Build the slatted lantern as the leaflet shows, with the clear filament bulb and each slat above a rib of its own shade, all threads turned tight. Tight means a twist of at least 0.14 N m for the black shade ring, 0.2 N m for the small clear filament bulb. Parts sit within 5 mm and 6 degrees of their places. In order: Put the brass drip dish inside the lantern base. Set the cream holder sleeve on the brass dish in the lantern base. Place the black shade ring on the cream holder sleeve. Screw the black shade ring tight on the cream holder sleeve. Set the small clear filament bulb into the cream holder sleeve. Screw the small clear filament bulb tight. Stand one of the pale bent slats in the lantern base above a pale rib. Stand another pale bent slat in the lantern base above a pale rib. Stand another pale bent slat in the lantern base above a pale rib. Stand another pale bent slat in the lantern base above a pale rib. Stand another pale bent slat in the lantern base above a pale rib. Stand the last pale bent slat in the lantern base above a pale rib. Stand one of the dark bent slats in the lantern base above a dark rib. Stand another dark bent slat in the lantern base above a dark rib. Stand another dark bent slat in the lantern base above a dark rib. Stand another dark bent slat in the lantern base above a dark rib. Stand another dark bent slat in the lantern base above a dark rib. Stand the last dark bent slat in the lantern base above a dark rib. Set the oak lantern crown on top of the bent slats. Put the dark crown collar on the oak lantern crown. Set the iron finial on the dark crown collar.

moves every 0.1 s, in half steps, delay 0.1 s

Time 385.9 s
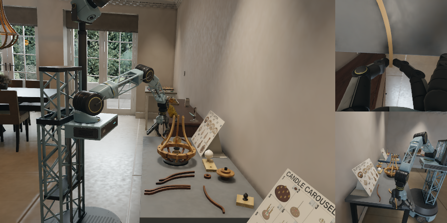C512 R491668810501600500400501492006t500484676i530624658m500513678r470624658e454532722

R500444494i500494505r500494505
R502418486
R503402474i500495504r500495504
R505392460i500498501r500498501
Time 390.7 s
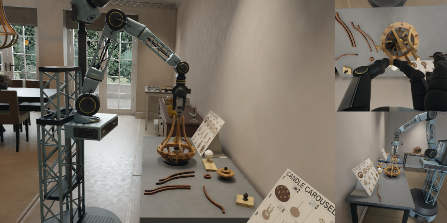C512 R519585654500600500500500600004t500485676i530611667m500512678r470611667e422456636

R505510518500500514500i500492505r500492505
R504508514500500510500i500492505r500493504
R502508512i500492504r500492504
R500506510502500502500
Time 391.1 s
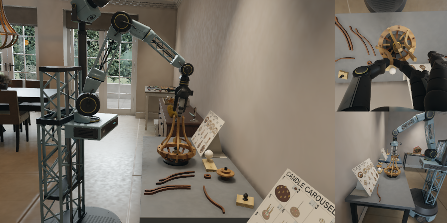C512 R520586657492600501500499600003t500486675i530601673m500512678r470602673e429458639

R500504506r500495502
R500502502i500498501
hold
hold
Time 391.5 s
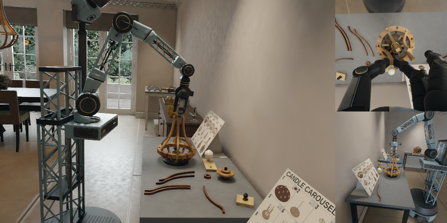C512 R521587658491600502500498600003t500486675i530596676m500512678r470595676e430458640

R500500500
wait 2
R500502498502500500500
R502502496506500500500
R502504494506502500500
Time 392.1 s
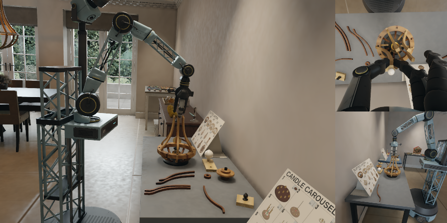C512 R521588658491600503500497600003t500486675i530595676m500512678r470595676e430458639

R502504496504502500500
R500504502
R500502504502500500500
hold
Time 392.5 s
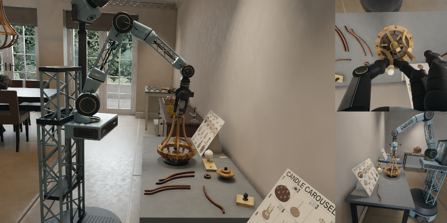C512 R521589658491599505501495600003t500486675i530595676m500512678r470595676e431459638

hold
R500502500
R500504500
R500508498
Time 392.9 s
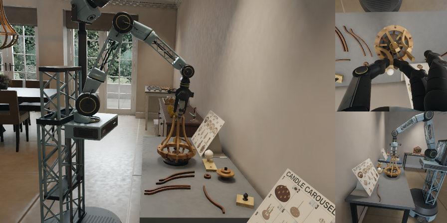C512 R521589658491599506501494600003t500486675i530595676m500512678r470595676e431459638

R500510498
R500510500
R500508500
hold
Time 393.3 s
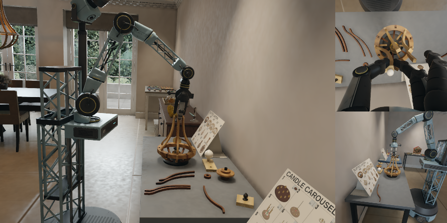C512 R521591658491599506501494600003t500486675i530595676m500512678r470595676e432459639

hold
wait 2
R500506500
R500512500
R500516500
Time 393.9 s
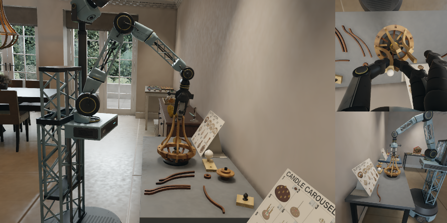C512 R521592658491599506501494600003t500486675i530595676m500512678r470595676e432459639

R500514500
hold
hold
hold
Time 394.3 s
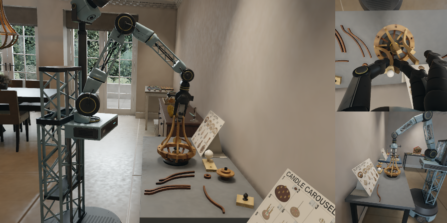C512 R521594658491599506501494600003t500486675i530595676m500512678r470595676e434460639

R500502500t500509497m500485494
Rt500503499m500495498
Rt500499500m500501500
hold
Rt500499500
Rt500499500m500500499
Rt500497500i500502499m500503500r500502499
R500498498t500498500i500504498m500502500r500504498
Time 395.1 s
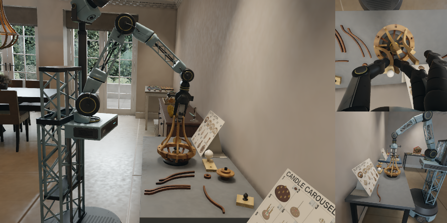C512 R521595658491599506501494600007t500484676i530595676m500514679r470595676e434460639

R500488500t500496500m500504500
R500474500t500498500i500515492m500502500r500513493
R500462498i500519489r500516491
R504456492500504500500t500499500i500518489r500520487
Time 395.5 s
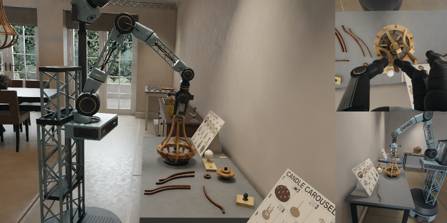C512 R521592658491599506501494600014t500481676i530601673m500518678r470600673e432459639

R507460478500520500500i500512491r500516489
R513470462500540500500r500510493
R518480441500558500500i500505496r500506495
R524486427500568500500i500505496
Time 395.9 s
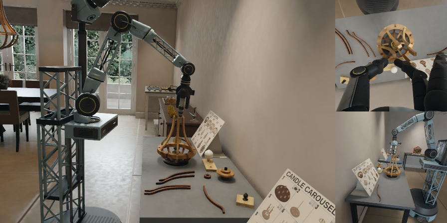C512 R522584654492599507515494599015t500480676i530618663m500518678r470622659e429458637

R526496421498572500500i500505496
R526504419498574498500
R526512421498574498500r500503497
R524516423498574500500r500503497
